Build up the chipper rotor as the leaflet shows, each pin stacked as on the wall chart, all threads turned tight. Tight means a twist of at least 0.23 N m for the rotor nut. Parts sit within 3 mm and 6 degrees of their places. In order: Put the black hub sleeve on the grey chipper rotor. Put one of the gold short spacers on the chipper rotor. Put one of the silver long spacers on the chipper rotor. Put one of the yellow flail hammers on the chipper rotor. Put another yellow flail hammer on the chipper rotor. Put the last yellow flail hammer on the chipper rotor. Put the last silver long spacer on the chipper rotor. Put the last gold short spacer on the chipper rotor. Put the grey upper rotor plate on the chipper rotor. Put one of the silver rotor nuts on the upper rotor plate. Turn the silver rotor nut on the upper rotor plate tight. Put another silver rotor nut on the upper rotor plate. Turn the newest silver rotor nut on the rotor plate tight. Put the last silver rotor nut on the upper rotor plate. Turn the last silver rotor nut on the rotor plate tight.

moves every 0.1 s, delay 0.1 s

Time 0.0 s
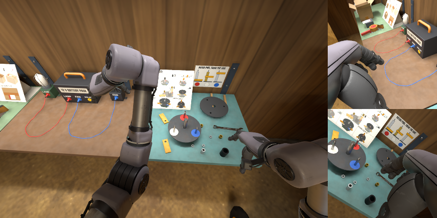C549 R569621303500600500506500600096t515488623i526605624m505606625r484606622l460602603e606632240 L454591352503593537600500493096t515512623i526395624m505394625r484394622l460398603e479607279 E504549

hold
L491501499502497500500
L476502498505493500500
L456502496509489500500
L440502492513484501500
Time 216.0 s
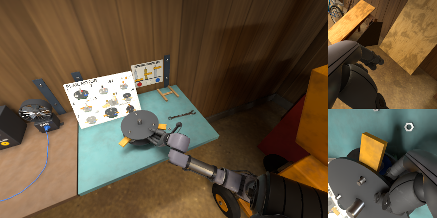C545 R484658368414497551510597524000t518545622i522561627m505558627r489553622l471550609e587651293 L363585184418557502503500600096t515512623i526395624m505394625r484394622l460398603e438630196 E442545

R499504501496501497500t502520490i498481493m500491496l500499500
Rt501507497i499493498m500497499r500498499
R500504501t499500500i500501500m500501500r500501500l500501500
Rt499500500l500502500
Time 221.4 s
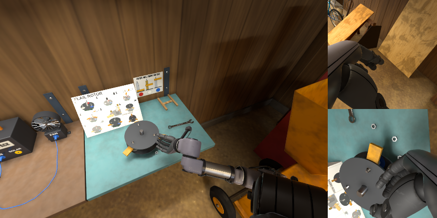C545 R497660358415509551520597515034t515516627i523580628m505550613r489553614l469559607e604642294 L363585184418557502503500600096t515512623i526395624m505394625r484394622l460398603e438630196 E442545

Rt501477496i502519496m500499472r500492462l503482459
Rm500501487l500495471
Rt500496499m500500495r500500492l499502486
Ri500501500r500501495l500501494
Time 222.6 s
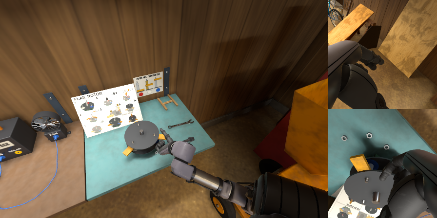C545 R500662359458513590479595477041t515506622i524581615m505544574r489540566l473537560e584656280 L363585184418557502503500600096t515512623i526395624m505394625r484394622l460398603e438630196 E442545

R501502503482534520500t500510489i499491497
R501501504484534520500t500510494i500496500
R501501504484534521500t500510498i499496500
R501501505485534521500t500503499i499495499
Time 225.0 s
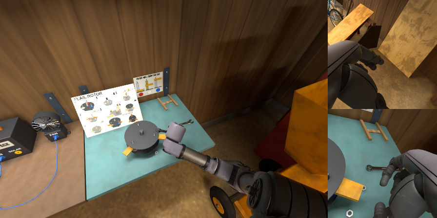C545 R513678369479598504538504593016t515525609i523568610m505544575r489540566l473538559e581651299 L363585184418557503503500600096t515512623i526395624m505394625r484394622l460398603e438630196 E442545

R497552501500504503500
R492549502
R490542502
R490537502
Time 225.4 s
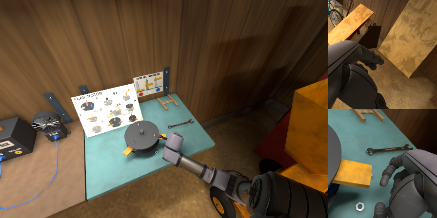C545 R511699370475597505544507589016t515525609i523568610m505544575r489540566l473538559e574656291 L363585184418557502503500600096t515512623i526395624m505394625r484394622l460398603e438630196 E442545

R492528502
R496514501
R499504500
hold
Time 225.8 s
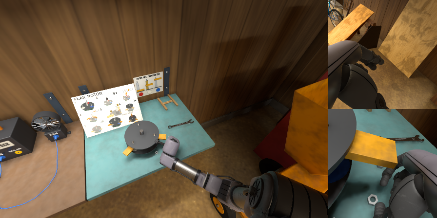C545 R509708371475597505544507589016t515525609i523568610m505544575r489540566l473538559e570657289 L363585184418557502503500600096t515512623i526395624m505394625r484394622l460398603e438630196 E442545

hold
R498507501
R496514502
R495517501500501500500
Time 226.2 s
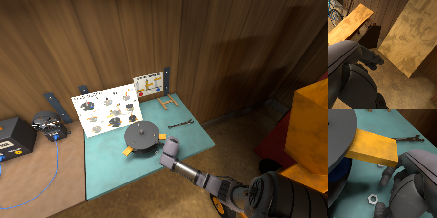C545 R508711371475597505544506590016t515525609i523568610m505544575r489540566l473538559e568657289 L363585184418557502503500600096t515512623i526395624m505394625r484394622l460398603e438630196 E442545

R495515501
R497509500
R499503500
hold
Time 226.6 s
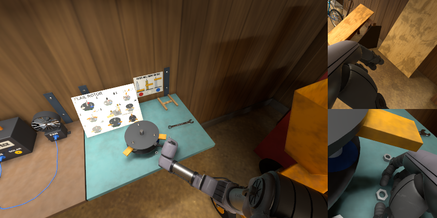C545 R507716371475597506545506589016t515525609i523568610m505544575r489540566l473538559e565658288 L363585184418557502503500600096t515512623i526395624m505394625r484394622l460398603e438630196 E442545

Rt501502500i500498500
R500500500t500506500i499495500
hold
Ri499495500
Ri499495500
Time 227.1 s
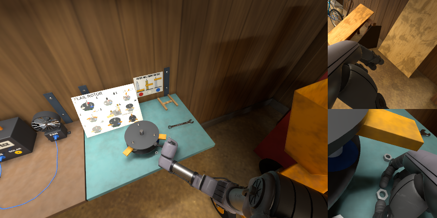C545 R507716371475597506545506589008t515530609i522563610m505544575r489540566l473538559e565658288 L363585184418557503503500600096t515512623i526395624m505394625r484394622l460398603e438630196 E442545

Ri499495500
Ri500499500
Rt501501498i500498498m500500499r500500499
Rt501505497i499495496m500500497r500500497l500500498
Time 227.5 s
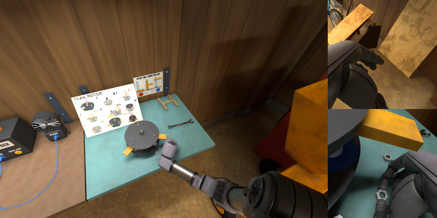C545 R507716371475597506545506589006t515530609i522559610m505544574r489540566l473538559e565658288 L363585184418557502503500600096t515512623i526395624m505394625r484394622l460398603e438630196 E442545

Rt501507497i499493496
Rm500500497r500500497l500500497
Rt501508498i499492497m500500497r500500497
Rm500500497r500500497l500500498
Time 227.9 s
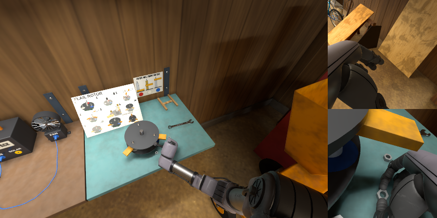C545 R507716371475597506545506589005t515531607i522558609m505544571r489540562l473538557e565658288 L363585184418557502503500600096t515512623i526395624m505394625r484394622l460398603e438630196 E442545

Rm500500497r500500497l500500498
Rt502508497m500500497r500501497l500500498
R502499500
R511493498i499491495m500500497r500501498l500501498
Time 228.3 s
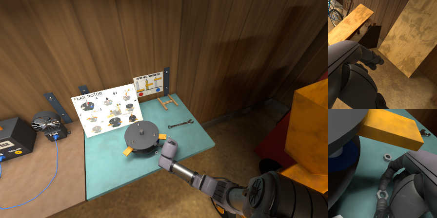C545 R507716371475597506545506589004t515532608i522558610m505544567r488541558l473538554e566658288 L363585184418557502503500600096t515512623i526395624m505394625r484394622l460398603e438630196 E442545

R520484496500499500500
R519468496500497500500
R512452498500495500500m500501498r500501499l500501498
R504442500500493500500
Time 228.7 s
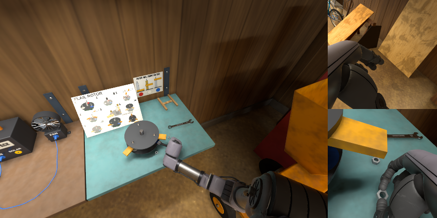C545 R513705370475597505542506590004t515532608i522558610m505544564r488541557l473539553e578655291 L363585184418557503503500600096t515512623i526395624m505394625r484394622l460398603e438630196 E442545

R498438501499492499500
R486440505499489499500
R472449510499487500500
R457473515499486500500
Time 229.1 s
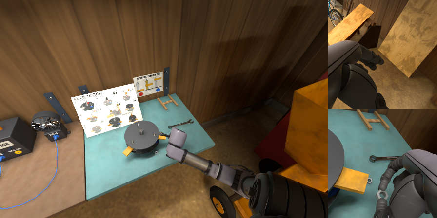C545 R510681371475597502529506595005t515532608i522558610m505545563r488542556l472539551e581649302 L363585184418557503503500600096t515512623i526395624m505394625r484394622l460398603e438630196 E442545

R449496517499487500500
R453509514499489500500
R466511511500492500500
R483507506
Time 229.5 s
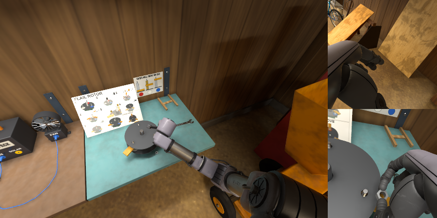C545 R491679377475597495512508599005t515532608i522558610m505545563r488542556l472539551e560652303 L363585184418557502503500600096t515512623i526395624m505394625r484394622l460398603e439630196 E442545

R494503502
hold
hold
R500501500501500500500
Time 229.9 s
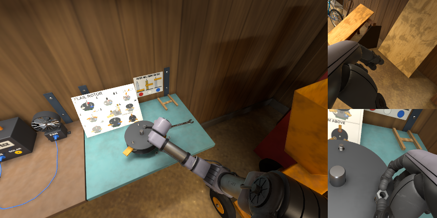C545 R488680378475597495510507599005t515532608i522558610m505545563r488542556l472539551e558652303 L363585184418557502503500600096t515512623i526395624m505394625r484394622l460398603e438630196 E442545

R500502500502500500500
R501505500503500499500
R501506500503500499500
R500506500503500500500
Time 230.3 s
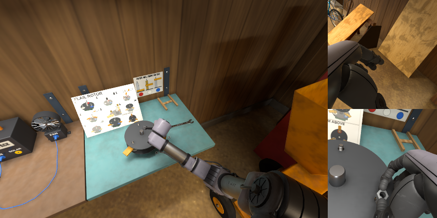C545 R489681378476597498510504599005t515532608i522558610m505545563r488542556l472539551e558653301 L363585184418557502503500600096t515512623i526395624m505394625r484394622l460398603e438630196 E442545

R500505500
R500505500
R500504500
R500504500
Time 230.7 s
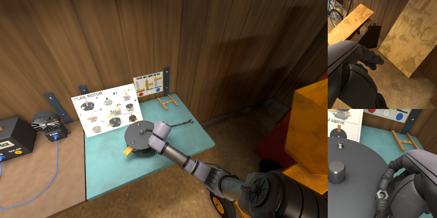C545 R488684378476597500510502599005t515532608i522558610m505545563r488542556l472539551e558654299 L363585184418557502503500600096t515512623i526395624m505394625r484394622l460398603e438630196 E442545

R500504500
hold
R500500500
hold
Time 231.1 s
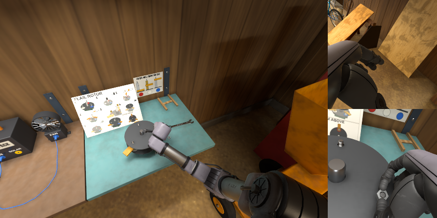C545 R488684378476597500510502599005t515531608i522558610m505545563r488542556l472539551e558654299 L363585184418557502503500600096t515512623i526395624m505394625r484394622l460398603e438630196 E442545

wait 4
R501500499500519500500
R501500498500539500500
R499501498500548499500
R500501498500544499500t501506498i499494496l500501500
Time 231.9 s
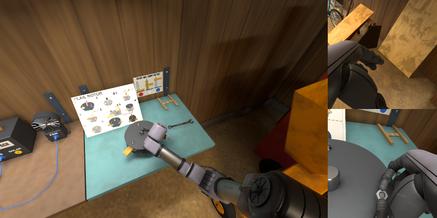C545 R489684378477597509545502589005t515531608i522558610m505545563r488542556l472539551e545654296 L363585184418557502503500600096t515512623i526395624m505394625r484394622l460398603e438630196 E442545

R500500498500529499500t501502499i500498499
R500500499t501500500i500501500l500499500
Rt501499500l500499500
R500500500500500500500t500499500i500501500
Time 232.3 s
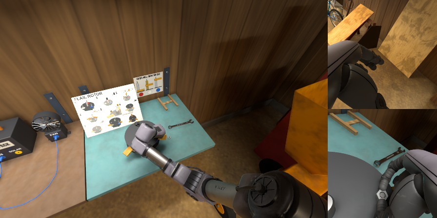C545 R489684378482597516572502569007t515530608i522559610m505545563r488542556l472539551e537652296 L363585184418557502503500600096t515512623i526395624m505394625r484394622l460398603e438630196 E442545

Rt500499500i500501500
Rt500497500i500503500
Rt501494501i501507499m500499503r500499503l500499502
Rt501496500m500499507r500499505l500499505
Rt500499500m500498507r500498506l500499506
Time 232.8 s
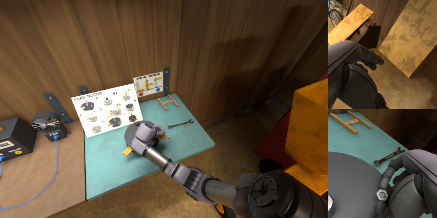C545 R489684378482597516572502569014t515525609i522564609m505544565r488542558l473538552e537652296 L363585184418557503503500600096t515512623i526395624m505394625r484394622l460398603e438630196 E442545

R500500500500497500500t500502500m500500506r500499505l500499505
R500500501499481499500m500500504r500499504l500500503
R500500502498463497500m500501503r500500503l500500502
R501500502498454497500
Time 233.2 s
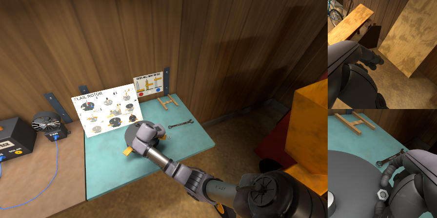C545 R488684378481597511558502581014t515526609i523566609m505543572r489540565l473538558e544654296 L363585184418557503503500600096t515512623i526395624m505394625r484394622l460398603e438630196 E442545

R500499502499453497500m500500501l500500501
R500499501500452497500m500500501
R499499501500451497500
R499499501501452497500
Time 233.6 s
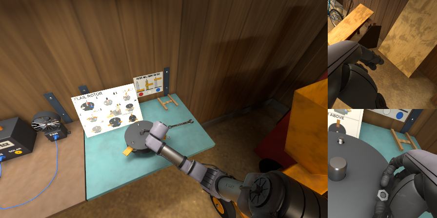C545 R489684378484599497493502600013t515527609i523566609m505544574r489540566l473538559e561652303 L363585184418557503503500600096t515512623i526395624m505394625r484394622l460398603e438630196 E442545

R499498501501453498500
R499499500501452498500
R499498501502452499500
R498498501503452499500
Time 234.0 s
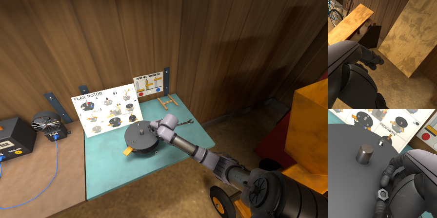C545 R488684378493599490430502571013t515527609i523566609m505544574r489540566l473538559e571644314 L363585184418557503503500600096t515512623i526395624m505394625r484394622l460398603e438630196 E442545

R498498500503453499500
R499499499503453500500
R499499500503453501500
R499499500503453501500
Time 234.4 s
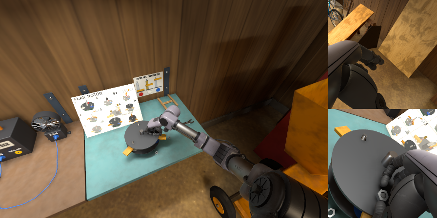C545 R488684378501600494401501511013t515527609i523566609m505544574r489540566l473538559e566638323 L363585184418557502503500600096t515512623i526395624m505394625r484394622l460398603e438630196 E442545

R498498499502452501500
R499498498502453502500
R499499498502456502500t500501500i500499501
R499499498501471501500t500505500i500496501
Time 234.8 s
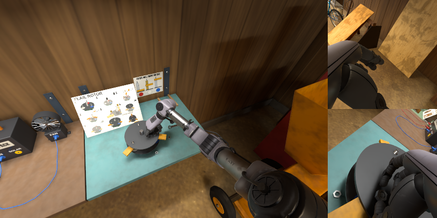C545 R488684378501600499417500445013t515527609i523566609m505544574r489540566l473538559e548631329 L363585184418557502503500600096t515512623i526395624m505394625r484394622l460398603e438630196 E442545

R499499499500489500500i500495500
R501500499i500495500
Rt500498499i500499499
Rt501500499i500498499m500500499r500500499l500500499
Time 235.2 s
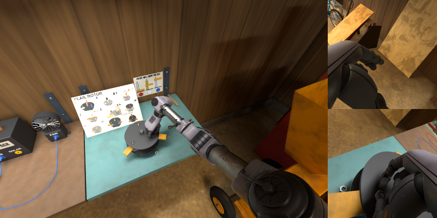C545 R488683378500600500427500431007t515531609i522561610m505544574r489540566l473538559e545630329 L363585184418557502503500600096t515512623i526395624m505394625r484394622l460398603e438630196 E442545

Rt501504497i500496497m500500497r500500497l500500497
Rt501507497i500494497
Rt500502499i500499499m500500497r500500497l500500498
Rt501504500i500497500m500500497r500500497l500500498
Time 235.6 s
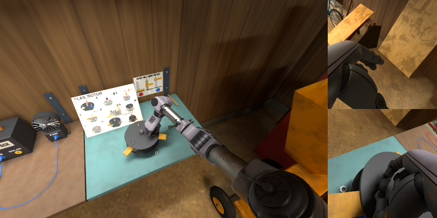C545 R488683378500600500427500431005t515531607i522558608m505544571r489540563l473538557e545630329 L363585184418557503503500600096t515512623i526395624m505394625r484394622l460398603e438630196 E442545

R500500500500504500500t501504499m500500497l500500498
R501501501500525500500t501506499i500496499m500500497r500501497l500501498
R501502502501547499500t501507498i500494498m500500497l500501498
R502502501500557500500t500508498i499493497m500500497r500501498
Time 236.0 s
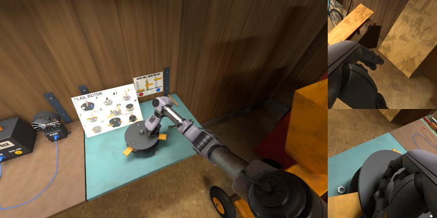C545 R488683378501600500413501451005t516531608i522559609m505544568r488541559l473538554e557635326 L363585184418557503503500600096t515512623i526395624m505394625r484394622l460398603e438630196 E442545

R502502500500558501500i499492496m500500497r500501498l500501498
R502502500500559501500t501508497m500501498
R502502500501558500500m500501498r500501498
R502502499501559500500
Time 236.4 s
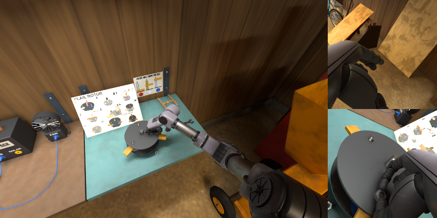C545 R488683378501600499406501533005t515532608i522559609m505544564r488542557l472539552e570643316 L363585184418557503503500600096t515512623i526395624m505394625r484394622l460398603e438630196 E442545

R502502499501560500500i499491495l500501499
R502502499501561500500
R502502499501561500500
R501502499501561499500
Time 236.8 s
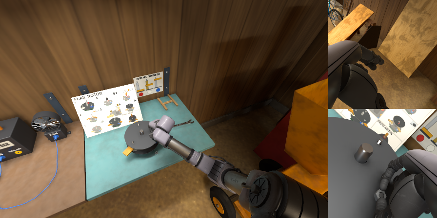C545 R489683378500600499467501594005t516532608i522559609m505545563r488543556l472540551e555653302 L363585184418557502503500600096t515512623i526395624m505394625r484394622l460398603e438630196 E442545

R501502498500561498500
R501501498500561498500
R500501498500561498500t501507498i500493496
R500501498501547498500t501503499i500497498
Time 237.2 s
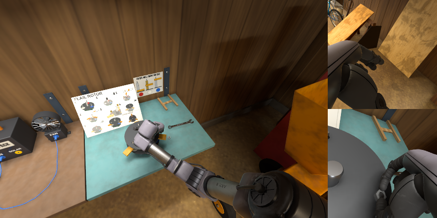C545 R489683378499600499552501586005t515531608i522558609m505545563r488543556l472540551e531649300 L363585184418557502503500600096t515512623i526395624m505394625r484394622l460398603e438630196 E442545

R500501499501529498500t501500500i500501500
R501501499500508499500t500499500
R501501500500492500500i500501500
R501501501500471500500t500498500i500502500
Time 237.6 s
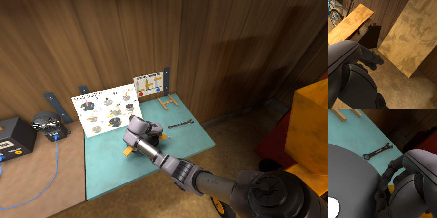C545 R489683377500600500576500565006t515531608i522559609m505545563r488543556l472540551e527646302 L363585184418557502503500600096t515512623i526395624m505394625r484394622l460398603e438630196 E442545

R500501501499452500500t500497500i500503500
R501501501500443500500t500494501i500504500
R500500502500440501500t500497500
R499499501500438501500i500503500m500499503r500499502l500499502
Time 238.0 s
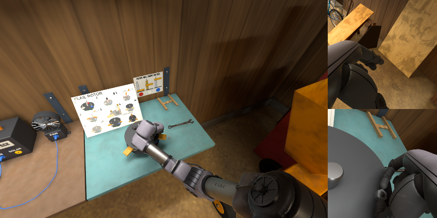C545 R489684378501600499517501598013t515526608i522563609m505545563r488543556l472540551e546653299 L363585184418557503503500600096t515512623i526395624m505394625r484394622l460398603e438630196 E442545

R499498501500438501500t500501500m500499506r500499505l501498505
R499499501500439501500m500500506r500499505l501498506
R498499501499439502500m500500506r500499506
R498498500499441502500m500500505r500499505l500499503
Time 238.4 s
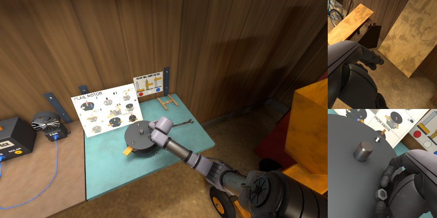C545 R489684378502600500432502574013t515527608i523565609m505544569r488541561l473538557e567647310 L363585184418557503503500600096t515512623i526395624m505394625r484394622l460398603e438630196 E442545

R499498500499442502500i500501501r500499504l500500502
R499499500499442501500m500500502
R498498501499442501500l500500501
R498498500499442501500
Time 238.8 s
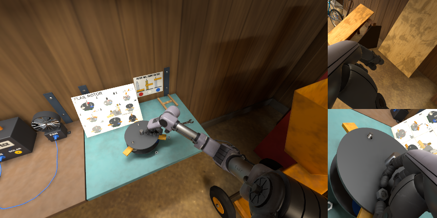C545 R488684378502600501400502498013t515527608i523566610m505544574r489540566l473538559e565637323 L363585184418557502503500600096t515512623i526395624m505394625r484394622l460398603e438630196 E442545

R498499499498440501500i500499500
R498498498498454501500t500504500i499496500
R498497497499478501500t500505500i499495500
Ri499495500
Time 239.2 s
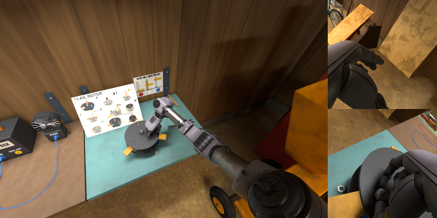C545 R487684378499600500427500432010t515529608i522563610m505544574r489540566l473538559e545630329 L363585184418557502503500600096t515512623i526395624m505394625r484394622l460398603e439630196 E442545

Ri499496500
Rt501499500i500499499
Rt501501498i500497497m500500498r500500498l500500498
R499500500t501505497i500494496m500500497r500500497
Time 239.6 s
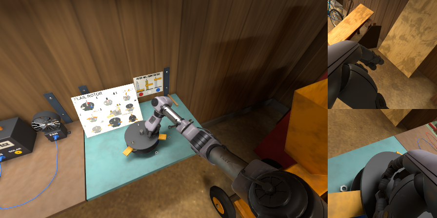C545 R488684378500600500428500431007t516530608i522559609m505544574r489540566l473538559e545630329 L363585184418557502503500600096t515512623i526395624m505394625r484394622l460398603e438630196 E442545

Rt501506497m500500497r500500497l500500497
R500500501500516499500t500506498i499494498m500500497r500500497
R501501502500540499500t500507498m500500497r500500497l500500498
R502501501500555500500t500508498i499493497m500500497r500500497l500500498
